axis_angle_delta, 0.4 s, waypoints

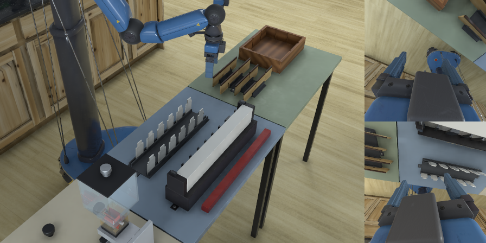R 567 -169 281, 0 0 -100, 0 -100 0, 94. L 501 396 201, 0 0 -100, 0 -100 0, 94. Base. Camera 779 -1550 1202, -18 74 -65, 97 23 0

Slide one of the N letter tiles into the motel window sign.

right position: -0.1 -0.1 0.0; rotation: 0.57 -0.82 -0.02 0.1
left position: -0.1 -0.1 0.1; rotation: 0.92 -0.39 -0.03 0.1
base: 2.3 -0.6 6.6
